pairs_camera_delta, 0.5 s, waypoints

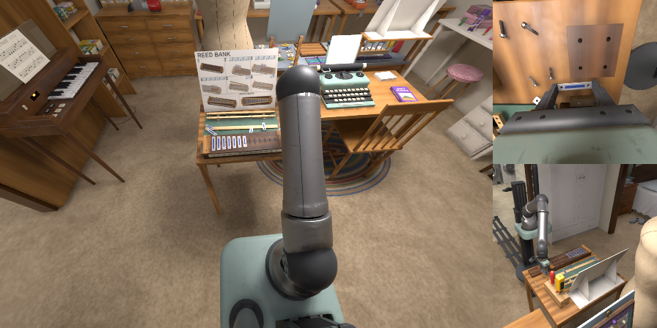R 232 -135 912, 0 57 82, 14 81 -56, 66. Camera 1452, 0 -57 -82

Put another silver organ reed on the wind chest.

position x=-63 y=-31 z=-68 rotation rx=+0.2 ry=+0.6 rz=+0.1 grip=-9
